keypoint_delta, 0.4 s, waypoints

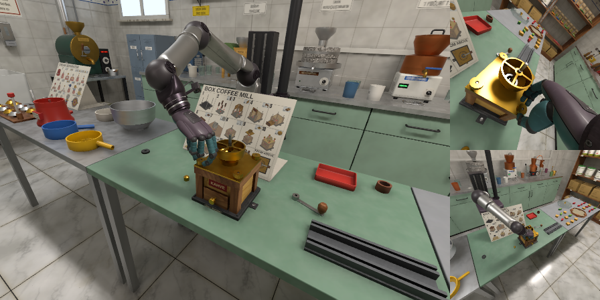R -55 278 499, 0 100 0, 83 0 -55, 24, tips 16 29 123, 23 69 125, 6 67 124, -10 40 65, -21 39 58. Base. Camera 419, 2 45 89, 100 -4 0

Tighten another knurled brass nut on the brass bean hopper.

R500501501494501503506501495t499495501i500501501m500503501r500500501l500500501 B500500500
